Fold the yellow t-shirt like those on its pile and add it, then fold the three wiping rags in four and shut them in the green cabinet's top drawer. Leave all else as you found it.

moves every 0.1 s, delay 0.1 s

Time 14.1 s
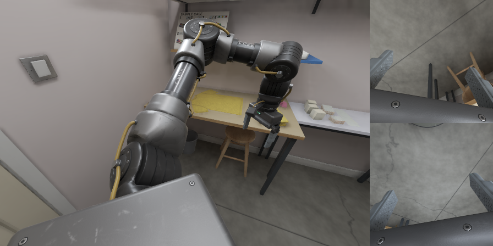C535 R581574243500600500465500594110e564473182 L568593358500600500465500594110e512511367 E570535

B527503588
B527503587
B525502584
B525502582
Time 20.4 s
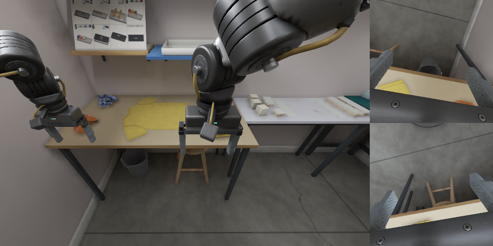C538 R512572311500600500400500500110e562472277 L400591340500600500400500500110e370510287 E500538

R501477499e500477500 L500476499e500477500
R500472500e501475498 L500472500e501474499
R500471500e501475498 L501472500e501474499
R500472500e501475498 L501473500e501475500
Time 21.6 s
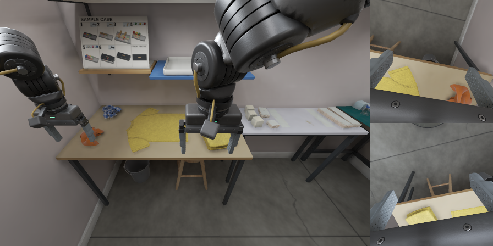C538 R512571311500600500400500500110e563472276 L400590340500600500400500500110e370510287 E500538

R500476500e500476500 L500477500e500476500
R500477500e500476500 L500476500e500476500
R500476499e500476500 L500476500e500476500
R500477500e500476500 L501476500e500476500
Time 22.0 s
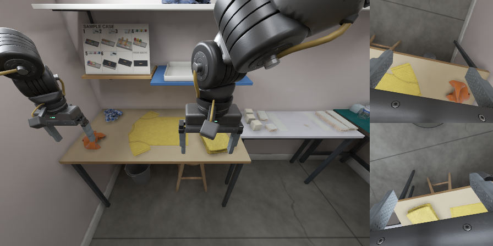C538 R512571311500600500400500500110e563472276 L400590340500600500400500500110e370510287 E500538

R500476500e500476500 L501477499e500477500
R500477500e500476500 L500476500e500477500
R501476500e500476500 L500476500e500477500
R501476499e500476500 L500476500e500476500
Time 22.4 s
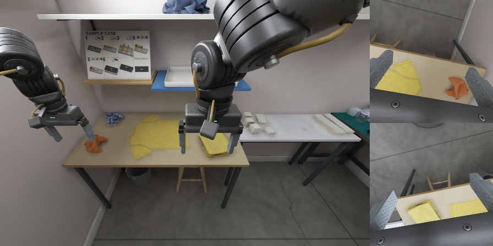C538 R512571311500600500400500500110e562471277 L400590340500600500400500500110e370509287 E500538

R500477500e500476501 L500478500e500476500
R500481500e499477503 L500481500e499478501
R500487500e498483504 L500486500e499484501
Re499490502 Le499491501
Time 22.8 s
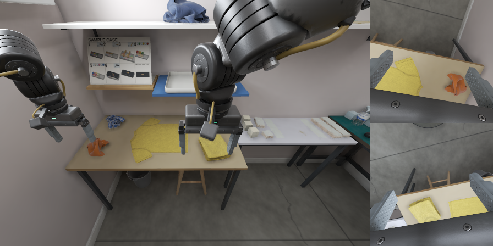C538 R512573311500600500400500500110e562471278 L400591340500600500400500500110e370510287 E500538

R500498500 L500498500
hold
hold
hold
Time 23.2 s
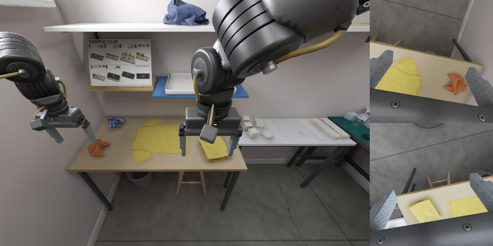C538 R512573311500600500400500500110e562471277 L400592340500600500400500500110e370510287 E500538

hold
hold
R499500499
R497501498499500501500
R494502495497499502500
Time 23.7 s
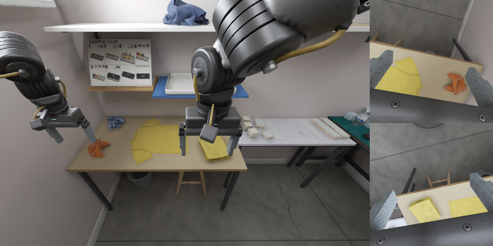C538 R512573311500600500400500500110e562471277 L400592340500600500400500500110e370510287 E500538

R492503493496499503500e505506511
R489504490495499503500e506509515
R486505488494499504500e507511519
R483506486493499505500e507514521
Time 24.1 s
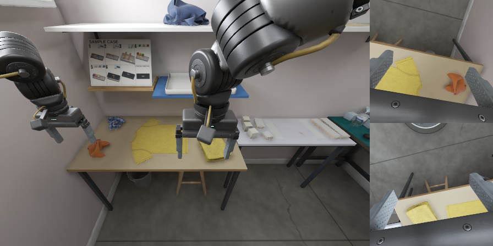C538 R509574308497600495400497499110e563473281 L400592340500600500400500500110e370510287 E500538

R481505483491499506500e509516523
R479504480490499507500e510519526
R478502478488498508500e512522528
R477500477488499509500e513525530
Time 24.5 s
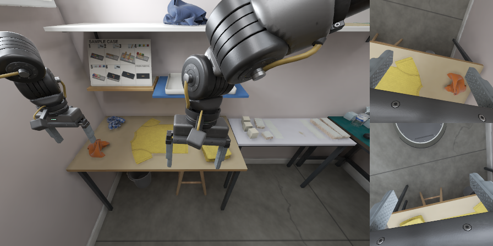C538 R501576301489598483401489498110e567481292 L400592340500600500400500500110e370510287 E500538

R476497476486499510500e515530532
R476493476486500510500e516533532
R477490476485500511500e517537532
R478486476484500512500e518541532
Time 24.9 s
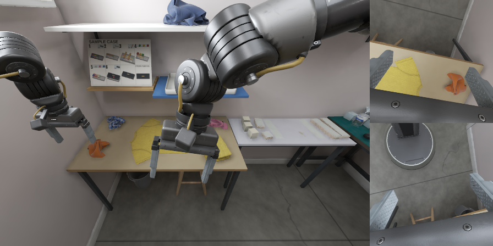C538 R493575293479593468402478500110e571489301 L400592340500600500400500500110e370510287 E500538

R478484477483500514500e519546533
R478483479483499517500e518550531
R476482481485499521500e516554529
R473481482485498524500e514558527
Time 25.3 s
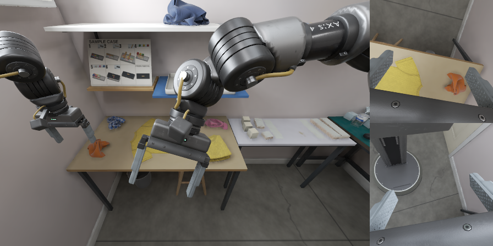C538 R485570285464579450408462506110e577506312 L400592340500600500400500500110e370510287 E500538

R472477484486499527500e512561524
R474473487486500529500e512566521
R478467492486503530500e513570517
R482463498485506531500e513572512
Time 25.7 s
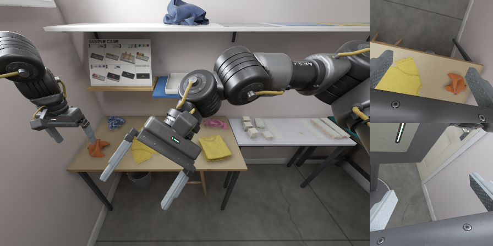C538 R474560278440549436428432516110e583534323 L400592340500600500400500500110e370510287 E500538

R488460506484508531500e513574507
R494458515482510531500e513574501
R499457523481513530500e511575496
R501456533477517527500e508575491
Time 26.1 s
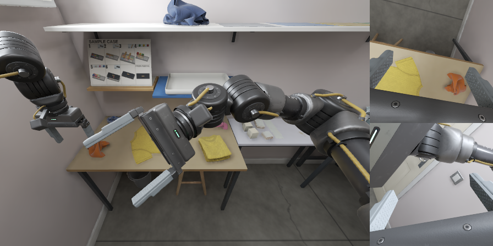C538 R469547280424513437457417535110e586554325 L400592340500600500400500500110e370510287 E500538

R502456544469520524500e500576487
R503457556460521522500e492576483
R508463569451521520500e485576478
R517473581446519520500e480575473
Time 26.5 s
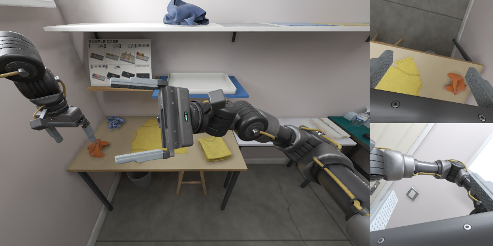C538 R470531296414467461496429570110e587582320 L400591340500600500400500500110e370510287 E500538

R529488591441518521500e479573467
R540507595439516523500e478570462
R550528595438514525500e478566456
R557549589439513526500e478561452
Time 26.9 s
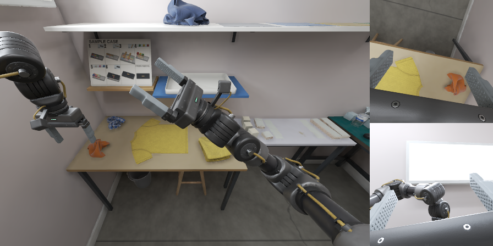C538 R480525328424437518527496596110e581608309 L400592340500600500400500500110e370510287 E500538

R562570582439513527500e478557448
R565588569439513529500e478551445
R565604555441513530500e478546442
R564615537442514531500e479540441
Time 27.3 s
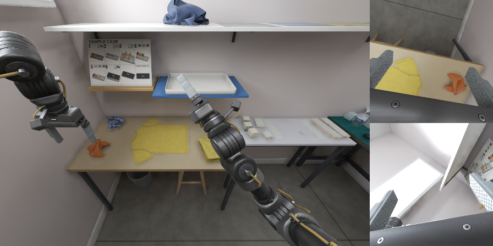C538 R502548359452454574528572563110e574629291 L400592340500600500400500500110e370510287 E500538

R564624520444515533500e480535440
R567626503445518537500
R571622489447521540500
R571606478453524540500
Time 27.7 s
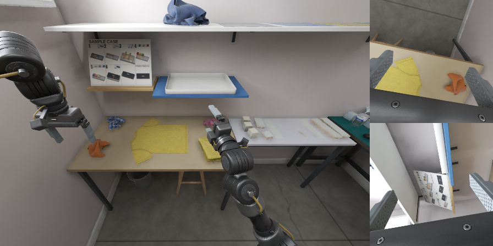C538 R527593369478504597494600494110e569643269 L400592340500600500400500500110e370510287 E500538

R568588471460527538500e501509466
R562572467466528535500e502506472
R554559466471528531500e506504478
R548550465475527528500e510503482
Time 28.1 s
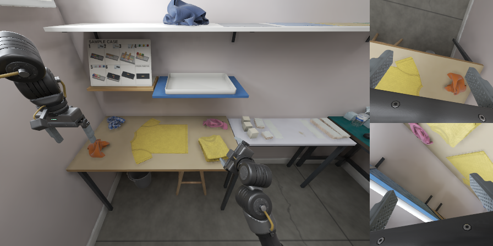C538 R554631357496553584436564457110e569648251 L400592340500600500400500500110e370510287 E500538

R543544465478527526500e513502484
R537537465481526523500e515502485
R531530467484523520500e514501486
R526525469485521517500e513500487
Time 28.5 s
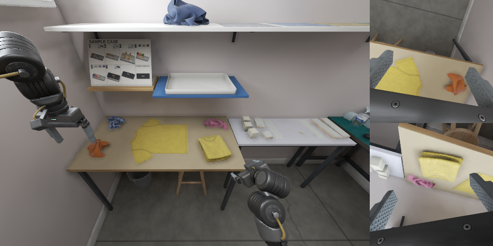C538 R568645345500572569410531468110e572649246 L400592340500600500400500500110e370510287 E500538

R521521472487519514500
R517517476489516511500
R513513480492513509500
R510509484494510507500
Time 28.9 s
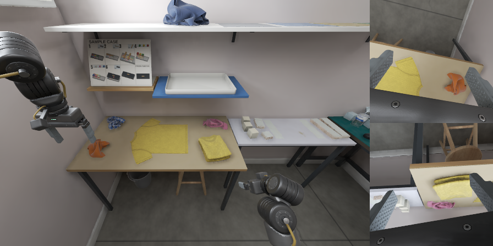C538 R577654334501584555401507491110e576649240 L400592340500600500400500500110e370510287 E500538

R506506489495507505500
R504503494497504503500
hold
hold
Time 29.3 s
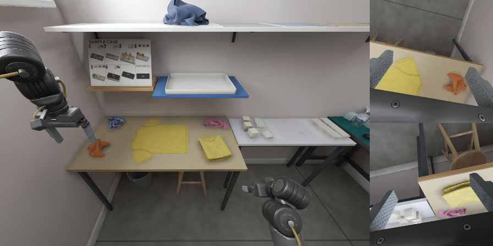C538 R580657330500587550400500499110e577649239 L400592340500600500400500500110e370510287 E500538

hold
R500500500
L501501500500501500500
L503503501500503500500
L506507502501505499500
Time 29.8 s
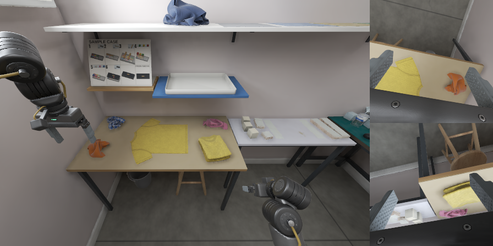C538 R580657330500587550400500499110e577649239 L400592340500600500400500501110e370510287 E500538

L508511504501508498500
L511515505501510497500e498513507
L514519506501513497500e498516510
L518523507502516496500e497520511
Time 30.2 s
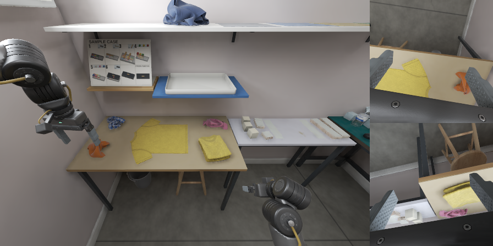C538 R580657330500587550400500499110e577649240 L404596341503600501401503511110e370512289 E500538

R500500500 L521526507503518496500e498521512
L525530506504521494500e497525512
L528532506505522493500e497528512
L531533506506523492500e497531512
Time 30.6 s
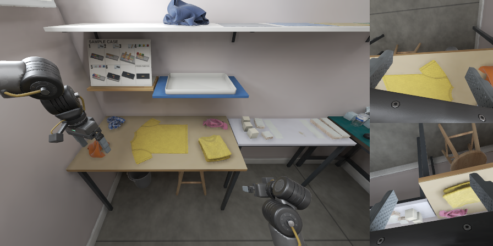C538 R580657330500587550400500499110e577649239 L413608344510599504408508539110e369523295 E500538

L534535504507524492500e498533512
L537536503508525491500e497537511
L539537501509525490500e496540509
L540536500511525489500e496544507
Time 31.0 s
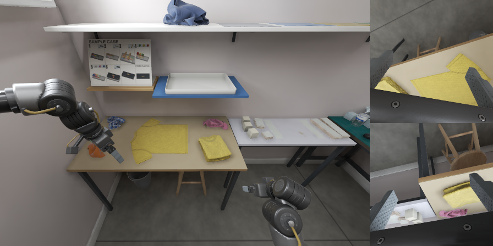C538 R580657330500587550400500499110e577649239 L426621345523597508426512566110e368536299 E500538

L542535498512525489500e495545505
L542533496514524489500e496548502
L542531495515522488500e495548499
L541529494517520488500e494551494
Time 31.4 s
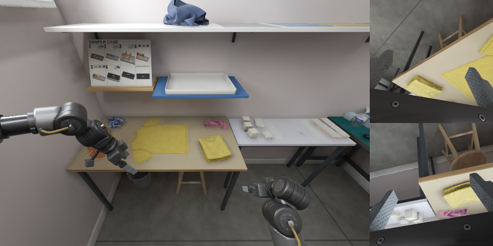C538 R580657330500587550400500499110e577649239 L440633345537592513449509586110e367548301 E500538

L538525494518518489500e494550491
L534524493519516490500e494551487
L529521494520514491500e494551483
L525518495521511493500e493549479
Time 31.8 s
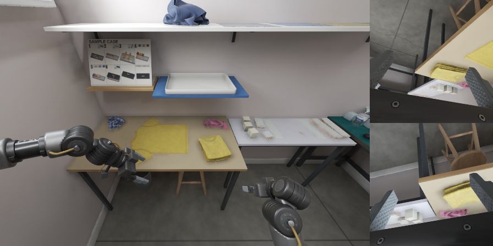C538 R580657330500587550400500499110e577649239 L454642343553582522471493595110e366567298 E500538

L519517495521508495500e494548476
L512515495520505497500e493545472
L506514495520503499500e494543469
L504512497520501501500e496541468
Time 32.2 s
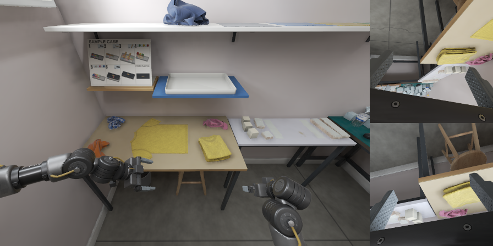C538 R580657330500587550400500499110e577649239 L461649341560571536480470593110e364585290 E500538

L508506500521499503500e503543471
L518497505521496505500e514549477
L528487510521492506500e527556482
L529479512519488506500e538561481
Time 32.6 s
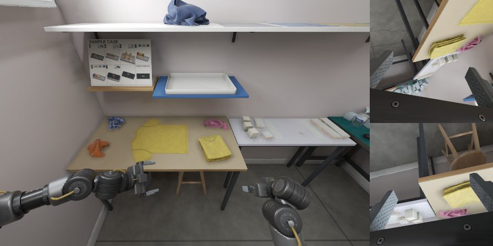C538 R580657330500587550400500499110e577649239 L465650342556561555480445581110e365601280 E500538

L520476512514482505500e545563477
L502474514507476502500e546560471
L482474517501470496500e547553469
L464477520496466490500e544545467
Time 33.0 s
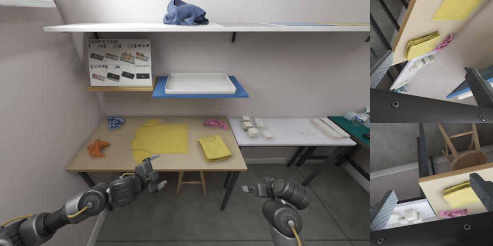C538 R580657330500587550400500499110e577649239 L470641346537554576465432565110e379623272 E500538

L452484517492464485500e541537468
L445494511489464483500e538530470
L443503501487466483500e534524471
L443512492485468483500e530519473
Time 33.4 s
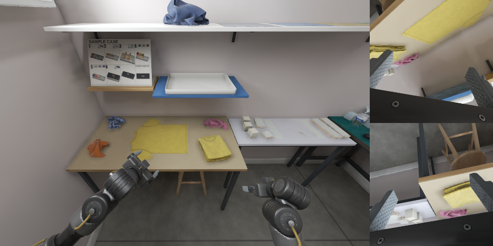C538 R580657330500587550400500499110e577649239 L453637351511559580429449548110e395638259 E500538

L448518484485471483500e524514476
L453523479485474484500
L460524475485477485500
L468523473486480486500
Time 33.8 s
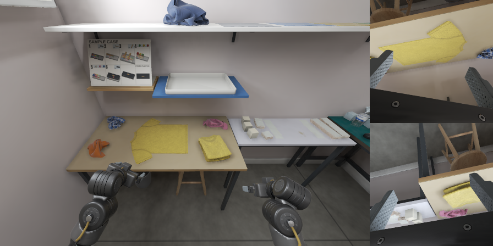C538 R580657330500587550400500499110e577649239 L432646343498575566406477524110e410646246 E500538

L475522473488482487500
L480520475490485489500
L484517478492488491500
L489513481493491493500
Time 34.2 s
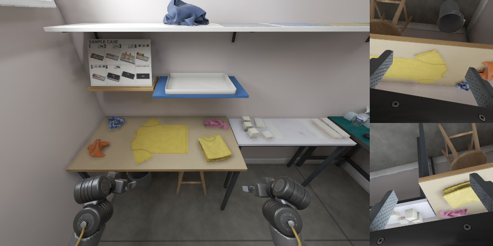C538 R580657330500587550400500499110e577649239 L424654333499584555400494506110e416648239 E500538

L492510486495493494500
L496506491496495497500
hold
hold
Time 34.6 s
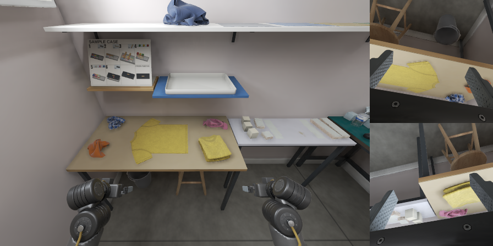C538 R580657330500587550400500499110e577649239 L422657329500587550400500499110e418649237 E500538

hold
E500505
E500526
E500557
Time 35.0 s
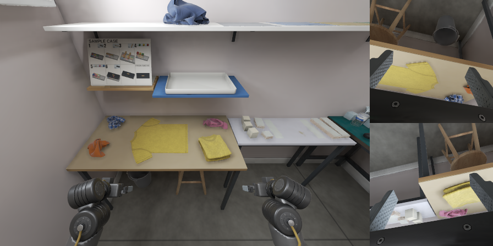C539 R580657330500587550400500499110e577649239 L422656329499587550400499499110e416648237 E500539

E500585
E500594
E500580
hold
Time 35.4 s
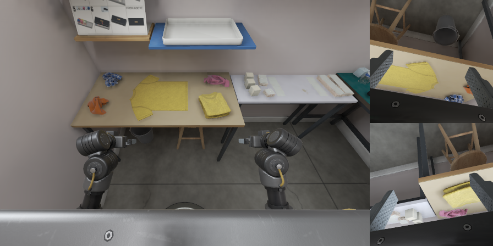C559 R580649335500587550400500499110e577642244 L422649333499587550400499499110e416641242 E500559

hold
hold
hold
hold
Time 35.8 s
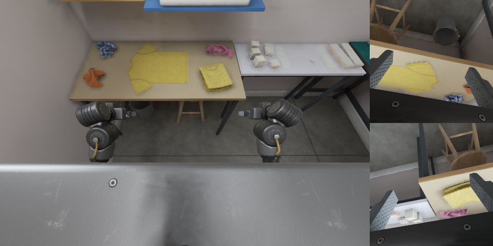C564 R580648336500587550400500499110e577640246 L422648335499587550400499499110e416640243 E500564

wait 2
B502500502
B510500511
B523501525
R499501503 L498501502500500499500 B538501540
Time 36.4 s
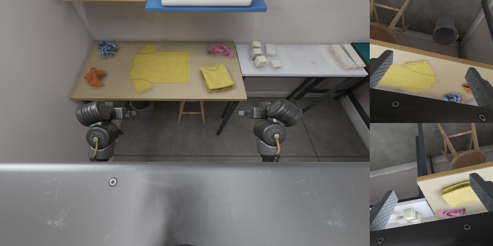C564 R579648337499586550400500499110e577640246 L422647336499587550400499499110e416640245 E500564

L498503504 B550502551
R498502505 L498503504 B558503560
B563504568
B566504570
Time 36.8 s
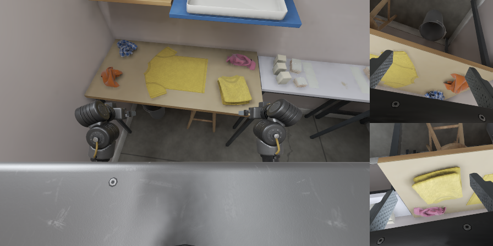C564 R579648336499587550400500499110e576640246 L421648335500587550400500499110e417640243 E500564

B565504568
R499500501 B560504563
B553503556
B543502543
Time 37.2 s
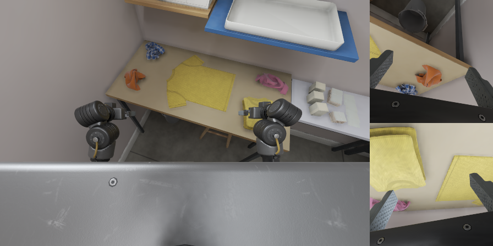C564 R579648336500587550400500499110e577640241 L422648334500587550400500499110e418640241 E500564

R500498496 B530501530
L501498497 B515501515
R502499496 L502498498 B508501500
B514500484
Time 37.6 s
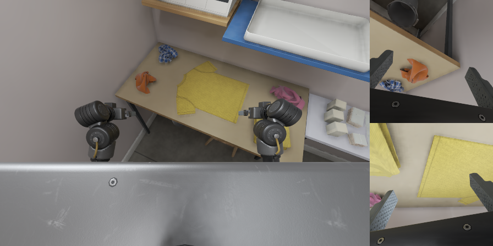C564 R579648336500587549400500499110e578640245 L422648334500587550400501499110e418640242 E500564

B528500469
R501502504 L501502505 B542499454
B553498442
R502502503 L502502505 B561497433
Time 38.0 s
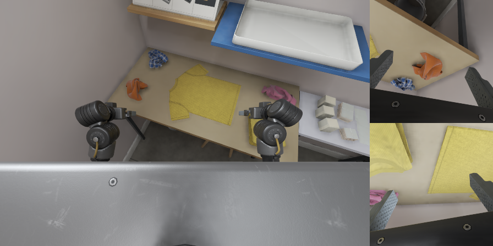C564 R580648336500586550400500499110e577640245 L422648335500586550400500499110e417640240 E500564

B565496429
L502499499500501501500 B566496428
B563496431
B557496439
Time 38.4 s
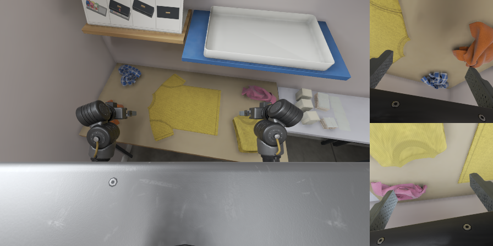C564 R580648336500587550400500499110e577640245 L422648335500587550400500500110e417640243 E500564

B549497446
B538498460
R500499498 L500498496 B524499476
hold
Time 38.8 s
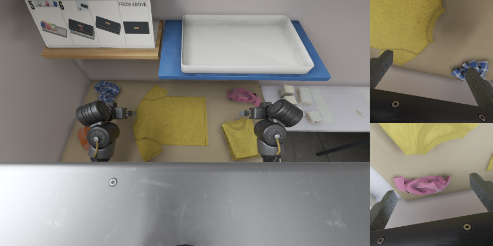C564 R580648335499587550400500499110e576640244 L422648335500587550400500500110e416640240 E500564

R497498498 L497498496
hold
hold
L501501501500499500500
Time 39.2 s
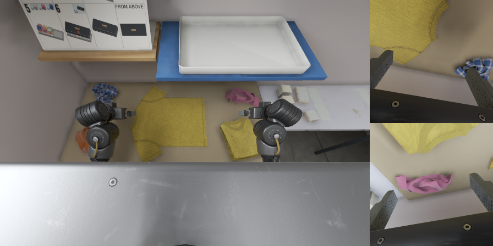C564 R579648336500587550400500499110e577640247 L422648335500587550400500500110e417640244 E500564

hold
hold
hold
hold
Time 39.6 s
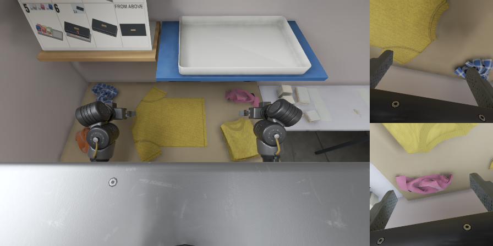C564 R579648336500587550400500499110e577640246 L422648335499587550400500499110e417640243 E500564

Le514502498
Le526504497
Le535504497
R499500499500499500460 L501500499500500500460e534503498
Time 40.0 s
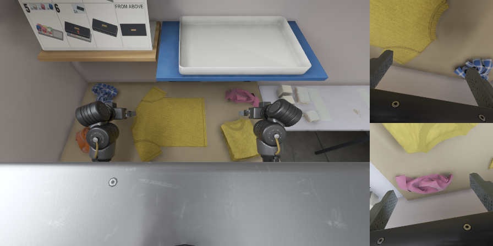C564 R579648336500587550400500499110e577640246 L422648335499587550400500499110e421640242 E500564

R491504496498494498460 L504504494498504501460e532502496
R482509493496487496460 L509509487496509502460e523501492
R476513490495482495460 L512513483494512503460e513500488
R474513489495480495460 L514514481494513504462e506500486
